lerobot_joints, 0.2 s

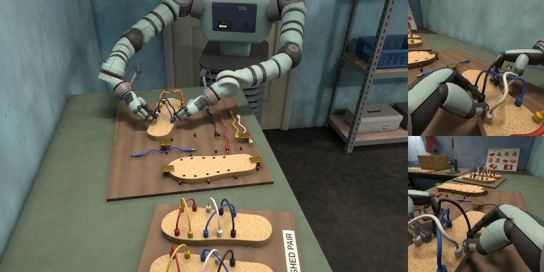R joints 66 46 -39 51 128 -64 12, 685 -201 46, -19 68 -71, 96 27 1, 6, tips 14 26 105, 13 53 106, 6 37 54. L joints 78 18 -59 56 85 -30 59, 655 -130 43, -14 -79 -60, -99 16 1, 6, tips 14 -26 105, 13 -52 105, 6 -38 53. Torso joints 172. Base. Camera 1622 146 632, -82 -15 -56, -18 98 0
{"right_j1.pos": 66.4, "right_j2.pos": 45.8, "right_j3.pos": -38.9, "right_j4.pos": 51.4, "right_j5.pos": 128.1, "right_j6.pos": -64.3, "right_j7.pos": 12.2, "right_grip.pos": 8, "right_thumb_x.pos": 14.2, "right_thumb_y.pos": 25.9, "right_thumb_z.pos": 104.7, "right_index_x.pos": 13.3, "right_index_y.pos": 52.5, "right_index_z.pos": 105.6, "right_middle_x.pos": 5.6, "right_middle_y.pos": 37.4, "right_middle_z.pos": 53.9, "left_j1.pos": 78.0, "left_j2.pos": 18.5, "left_j3.pos": -59.3, "left_j4.pos": 56.4, "left_j5.pos": 85.0, "left_j6.pos": -30.1, "left_j7.pos": 58.5, "left_grip.pos": 8, "left_thumb_x.pos": 13.8, "left_thumb_y.pos": -26.2, "left_thumb_z.pos": 104.7, "left_index_x.pos": 13.3, "left_index_y.pos": -52.4, "left_index_z.pos": 105.4, "left_middle_x.pos": 5.8, "left_middle_y.pos": -37.5, "left_middle_z.pos": 53.3, "t1.pos": 172.1, "forward.pos": 0.0, "left.pos": 0.0, "turn_left.pos": 0.0}

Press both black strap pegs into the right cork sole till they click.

{"right_j1.pos": 66.6, "right_j2.pos": 45.9, "right_j3.pos": -38.9, "right_j4.pos": 51.4, "right_j5.pos": 128.2, "right_j6.pos": -64.5, "right_j7.pos": 12.4, "right_grip.pos": 8, "right_thumb_x.pos": 13.3, "right_thumb_y.pos": 25.5, "right_thumb_z.pos": 104.6, "right_index_x.pos": 13.2, "right_index_y.pos": 52.9, "right_index_z.pos": 105.6, "right_middle_x.pos": 5.6, "right_middle_y.pos": 36.4, "right_middle_z.pos": 59.9, "left_j1.pos": 78.2, "left_j2.pos": 18.6, "left_j3.pos": -59.2, "left_j4.pos": 56.7, "left_j5.pos": 84.8, "left_j6.pos": -30.4, "left_j7.pos": 59.2, "left_grip.pos": 8, "left_thumb_x.pos": 13.8, "left_thumb_y.pos": -25.7, "left_thumb_z.pos": 104.7, "left_index_x.pos": 12.7, "left_index_y.pos": -52.2, "left_index_z.pos": 105.4, "left_middle_x.pos": 5.8, "left_middle_y.pos": -36.6, "left_middle_z.pos": 56.6, "t1.pos": 172.1, "forward.pos": 0.0, "left.pos": 0.0, "turn_left.pos": 0.0}
